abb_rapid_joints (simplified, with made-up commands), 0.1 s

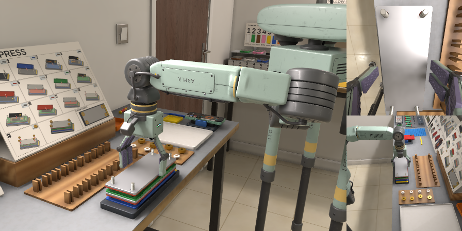R joints -46 110 83 111 69 89 -96, 660 -98 920, 0 0 -100, 49 -87 0, 96. Torso joints 617. Base. Camera 1034 572 1306, -54 -78 -31, -83 56 3
MoveAbsJ [-45.9,109.6,83.3,111.3,69.2,89.0,-95.5], v10, fine, tool0;
g_MoveTo 96.1;
Set_torso [616.8];
Set_base [0.0,0.0,0.0];

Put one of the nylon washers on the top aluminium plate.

MoveAbsJ [-46.0,110.5,82.0,110.4,67.8,90.0,-95.1], v60, fine, tool0;
g_MoveTo 100.1;
